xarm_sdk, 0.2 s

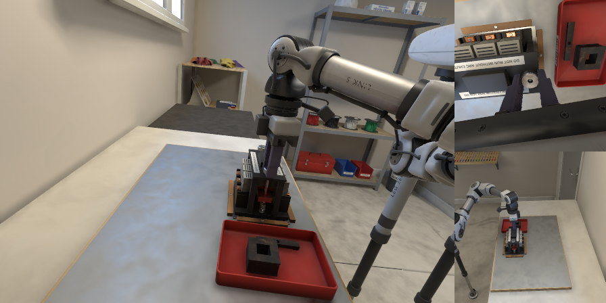R 612 84 150, 0 0 -100, -13 99 0, 24. Base. Camera 706 539 364, 0 -93 -38, -99 -5 10
arm.set_servo_cartesian([612.3, 84.4, 150.4, 179.9, 0.2, -172.4])
arm.set_gripper_position(182)
base.move(0.0, 0.0, 0.0)

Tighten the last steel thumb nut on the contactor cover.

arm.set_servo_cartesian([611.7, 83.3, 150.4, 179.9, 0.2, -199.9])
arm.set_gripper_position(298)
